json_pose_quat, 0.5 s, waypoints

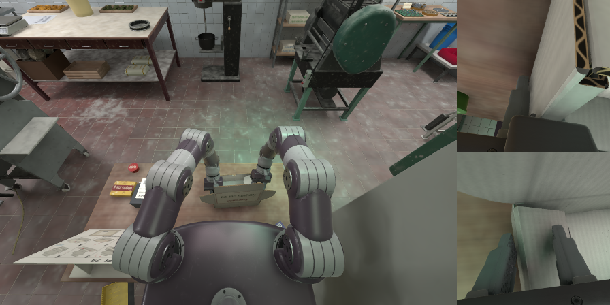R 359 -143 74, -55 19 -82, -7 96 26, 41. L 337 75 33, -53 -3 -85, 8 -100 -2, 13. Base. Head 0 54. Camera 16 0 908, 58 0 -81, 0 -100 0
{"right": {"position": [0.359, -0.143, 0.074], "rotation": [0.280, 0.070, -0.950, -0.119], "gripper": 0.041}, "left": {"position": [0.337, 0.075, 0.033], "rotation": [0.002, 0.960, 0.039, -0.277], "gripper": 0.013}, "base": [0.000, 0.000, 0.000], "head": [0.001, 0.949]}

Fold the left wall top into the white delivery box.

{"right": {"position": [0.358, -0.152, 0.043], "rotation": [0.292, 0.054, -0.953, -0.056], "gripper": 0.059}, "left": {"position": [0.336, 0.075, 0.033], "rotation": [-0.003, 0.956, 0.038, -0.290], "gripper": 0.006}, "head": [-0.002, 0.949]}
